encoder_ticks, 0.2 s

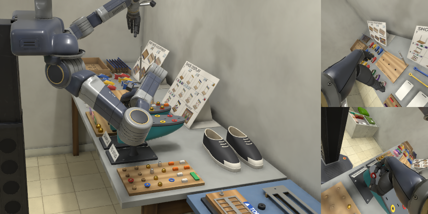R joints 43 65 -78 105 102 -87 -58, 341 -64 194, -2 3 -100, -47 88 3, 9, tips 18 29 107, 18 62 109, 7 44 67, -10 42 60, -21 40 54. L joints 56 100 -57 54 43 -104 53, 540 559 429, -1 0 -100, -34 -94 0, 96, tips 15 12 123, 21 -106 124, 4 -106 125, -13 -107 122, -28 -104 102. Torso joints 644. Base. Camera -43 -1451 753, 33 88 -33, 94 -33 6
2541,2789,1163,3244,3208,1057,1391,9,18,29,107,18,62,109,7,44,67,-10,42,60,-21,40,54,2684,3184,1403,2664,2537,867,2652,96,15,12,123,21,-106,124,4,-106,125,-13,-107,122,-28,-104,102,644,0,0,2048

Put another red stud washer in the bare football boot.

2479,2784,1158,3222,3169,1105,1435,0,18,32,106,19,57,107,7,44,68,-10,42,60,-21,40,55,2685,3185,1404,2665,2538,866,2652,96,15,12,123,21,-106,124,4,-106,125,-13,-107,122,-28,-104,102,643,0,0,2048
